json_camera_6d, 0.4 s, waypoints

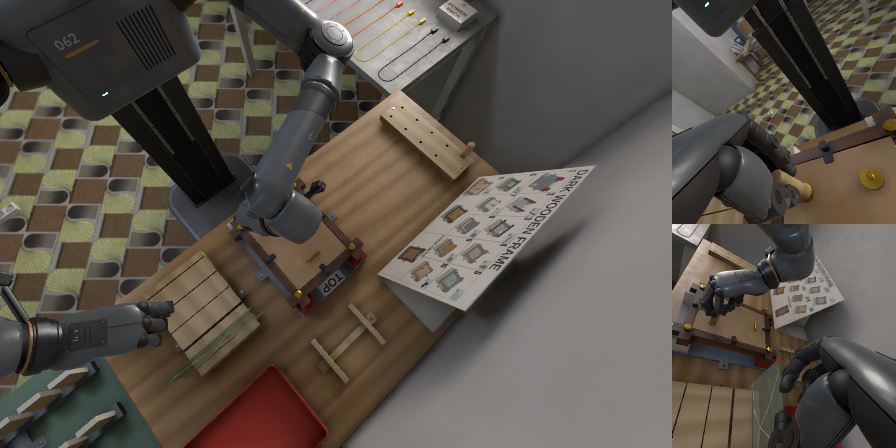R -305 163 522, -3 34 94, 97 -21 10, 9, tips 17 28 108, 25 64 109, 6 44 75, -13 40 66. L -162 -1 728, -5 36 93, 89 44 -12, 8, tips 17 -34 123, 25 -59 125, 6 -58 124, -13 -42 56. Base. Camera 805, 4 -34 -94
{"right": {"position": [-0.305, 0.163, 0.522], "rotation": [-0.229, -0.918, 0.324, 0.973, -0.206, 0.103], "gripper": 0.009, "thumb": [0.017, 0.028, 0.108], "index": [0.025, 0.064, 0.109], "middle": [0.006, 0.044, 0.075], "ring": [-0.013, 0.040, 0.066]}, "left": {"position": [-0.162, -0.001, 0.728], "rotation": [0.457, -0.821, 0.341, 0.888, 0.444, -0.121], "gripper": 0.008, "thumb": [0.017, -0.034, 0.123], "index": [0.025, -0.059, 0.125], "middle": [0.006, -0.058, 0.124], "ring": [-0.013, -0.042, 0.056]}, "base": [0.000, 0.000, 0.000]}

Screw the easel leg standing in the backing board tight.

{"right": {"position": [-0.306, 0.163, 0.522], "rotation": [-0.229, -0.918, 0.323, 0.973, -0.206, 0.102], "gripper": 0.009, "thumb": [0.017, 0.028, 0.108], "index": [0.026, 0.064, 0.109], "middle": [0.006, 0.044, 0.075], "ring": [-0.013, 0.041, 0.066]}, "left": {"position": [-0.163, -0.002, 0.728], "rotation": [0.430, -0.838, 0.335, 0.902, 0.415, -0.117], "gripper": 0.000, "thumb": [0.017, -0.035, 0.122], "index": [0.025, -0.058, 0.124], "middle": [0.006, -0.058, 0.124], "ring": [-0.013, -0.042, 0.056]}, "base": [0.000, 0.000, 0.000]}
